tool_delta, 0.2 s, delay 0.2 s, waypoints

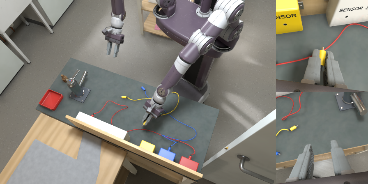R -243 976 741, -29 76 -58, -89 1 45, 34. L -59 1085 362, -46 77 -45, -70 0 71, 13. Base. Camera 1163, -8 89 44, 100 9 0

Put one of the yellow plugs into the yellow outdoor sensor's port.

R500500500 L501442515521510478488 B500500500
